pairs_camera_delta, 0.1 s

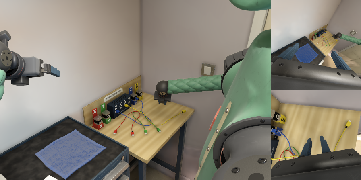R 188 88 1530, 8 49 87, 98 12 -16, 29. L -307 -48 695, 9 12 99, 99 -9 -7, 110. Base. Camera 887, -1 -88 -47

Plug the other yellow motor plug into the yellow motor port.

R: position x=+37 y=+1 z=+2 rotation rx=+0.4 ry=+8.9 rz=+3.2 | L: position x=+0 y=+0 z=+0 rotation rx=+0.1 ry=+0.0 rz=+0.0 | base forward=+0 left=+0 turn_left=+0.0
